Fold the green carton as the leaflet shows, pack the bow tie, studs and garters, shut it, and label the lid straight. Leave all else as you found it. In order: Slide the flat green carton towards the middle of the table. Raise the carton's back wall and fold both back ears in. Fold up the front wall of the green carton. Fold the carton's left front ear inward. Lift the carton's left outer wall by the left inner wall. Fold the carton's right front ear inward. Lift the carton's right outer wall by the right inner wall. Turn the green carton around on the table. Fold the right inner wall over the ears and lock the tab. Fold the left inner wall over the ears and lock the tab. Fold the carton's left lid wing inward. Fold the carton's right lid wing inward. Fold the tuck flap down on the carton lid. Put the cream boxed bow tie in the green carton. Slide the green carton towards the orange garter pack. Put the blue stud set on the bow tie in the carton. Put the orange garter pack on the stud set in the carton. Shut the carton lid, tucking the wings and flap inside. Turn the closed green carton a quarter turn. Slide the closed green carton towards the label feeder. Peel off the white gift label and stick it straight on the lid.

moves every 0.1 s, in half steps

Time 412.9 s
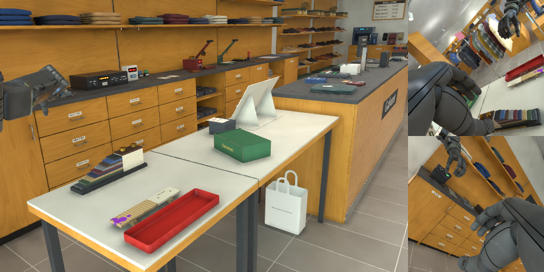C518 R375551495471583548457444571039t512514604i518565605m503565606r489565602l477567591e401527384 L301542554546588491413547516038t513486604i518436605m503435605r489435602l477433591e194506534

B500517500
B500510500
B500504499
B500504496
B500508490
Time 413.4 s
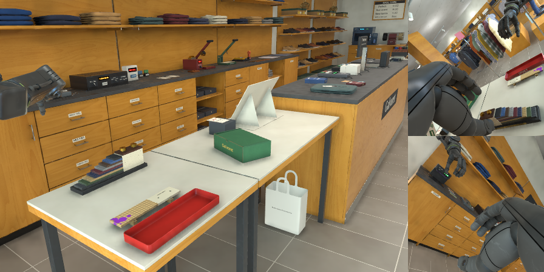C518 R372551497471583548458444571039t512514604i518565605m503565606r489565602l477567591e397527387 L299542556546588491413547517038t513486604i518436605m503435605r489435602l477433591e191506538

B500514482
B501520474
B501526467
B501530461
B501535455
